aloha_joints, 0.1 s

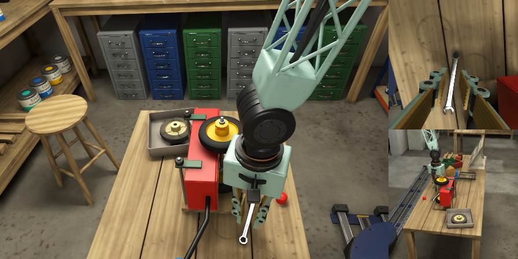R joints -6 46 118 0 16 113, 699 73 815, 0 0 -100, 96 -28 0, 28. Torso joints 144. Base. Camera 764 428 1453, 11 -72 -69, -99 -9 -7
[-0.109, 0.800, 2.059, -0.007, 0.280, 1.971, 0.16, 0.144, 0.000, 0.000, 0.000]

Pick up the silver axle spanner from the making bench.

[-0.109, 0.804, 2.060, -0.005, 0.274, 1.970, 0.16, 0.144, 0.000, 0.000, 0.000]
